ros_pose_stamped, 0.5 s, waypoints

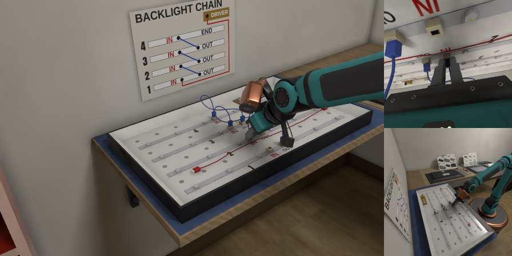R 616 -273 48, 60 -26 -76, 40 92 0, 12. Camera 276 534 554, 49 -72 -48, -84 -53 -7
pose: {position: {x: 0.6159, y: -0.2728, z: 0.0477}, orientation: {x: 0.191, y: 0.918, z: -0.071, w: 0.339}}
gripper: {position: 0.0117}

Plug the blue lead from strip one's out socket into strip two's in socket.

pose: {position: {x: 0.6162, y: -0.2727, z: 0.0472}, orientation: {x: 0.196, y: 0.919, z: -0.071, w: 0.334}}
gripper: {position: 0.0267}
